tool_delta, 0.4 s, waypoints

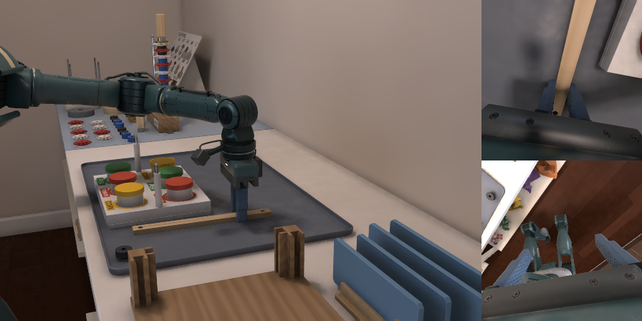R -419 152 698, 0 100 0, -27 0 -96, 110. L -12 432 1073, -1 100 0, -29 0 96, 21. Base. Camera 448, -1 29 96, 100 2 0

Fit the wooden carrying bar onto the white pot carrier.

L507512384500501491491 B500500500
